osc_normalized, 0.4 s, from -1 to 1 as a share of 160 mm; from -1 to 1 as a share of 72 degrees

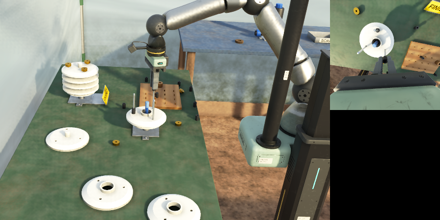R 82 566 172, 0 0 -100, 96 28 0, 13. Base. Camera -1235 608 774, 88 -6 -47, -3 -100 6

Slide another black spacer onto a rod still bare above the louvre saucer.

[0.000, 0.000, -0.053, 0.000, 0.000, 0.000, 1.00, 0.000, 0.000, 0.000]
